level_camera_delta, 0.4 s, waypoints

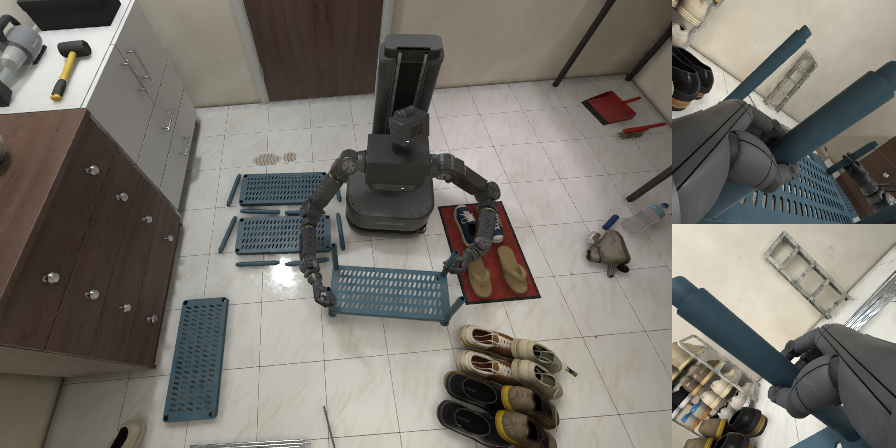R -48 1258 343, 89 0 -45, -45 1 -89, 2, tips 13 30 103, 23 46 104, 4 43 104, -8 36 47, -18 35 43. L 433 1259 493, -100 0 1, 1 0 100, 3, tips 11 -29 104, 21 -47 105, 5 -43 104, -9 -37 48, -18 -34 43. Base. Camera 1559, -3 87 49, 100 3 0

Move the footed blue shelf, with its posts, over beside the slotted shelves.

R498499499500500500498t504530484i494486493m500489493r500500500l500500500 L502500500500500500497t506466481i495520490m499514491r500500500l500500500 B508503495
